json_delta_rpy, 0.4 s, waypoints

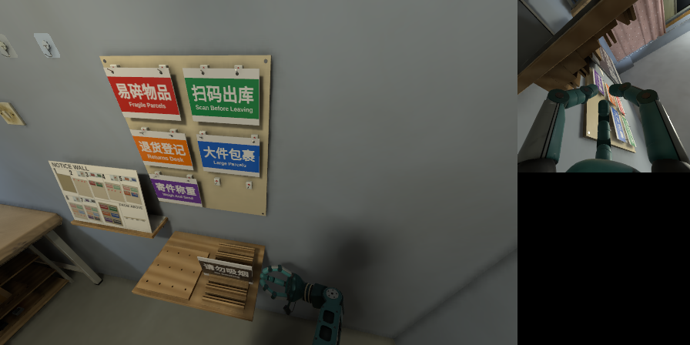R 82 415 54, -93 26 26, 11 -49 86, 20, tips 0 -18 152, 16 9 152, -16 9 153. Base. Head 86 33. Camera 36 89 734, 6 84 -54, 100 -7 0

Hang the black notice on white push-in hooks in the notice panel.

{"arm": {"position": {"x": -21.6, "y": -4.1, "z": -4.9}, "rotation": {"roll": 0.4, "pitch": 0.5, "yaw": 0.3}, "thumb": {"thumb_x": 0.0, "thumb_y": 0.7, "thumb_z": 0.2}, "index": {"index_x": 0.1, "index_y": -0.4, "index_z": 0.0}, "middle": {"middle_x": -0.1, "middle_y": -0.4, "middle_z": 0.0}}, "base": {"forward": -0.1, "left": 0.0, "turn_left": 0.0}}
